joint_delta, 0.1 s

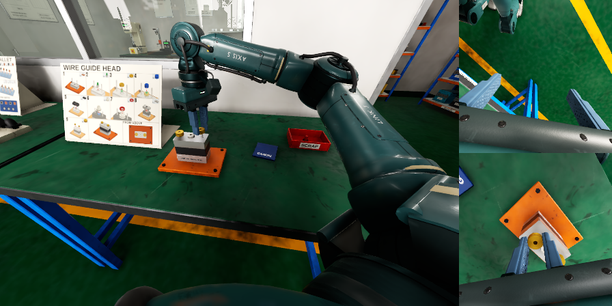R joints 109 31 -89 82 -76 103 -153, 505 -155 130, 0 0 -100, -42 91 0, 23. L joints 25 133 1 111 138 -100 16, 264 387 240, 0 0 -100, 0 100 0, 110. Torso joints 243. Base. Head -28 37. Camera 106 -41 345, 70 -37 -60, -47 -88 0

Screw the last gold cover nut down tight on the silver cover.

R498501499502499498501477 B500500500
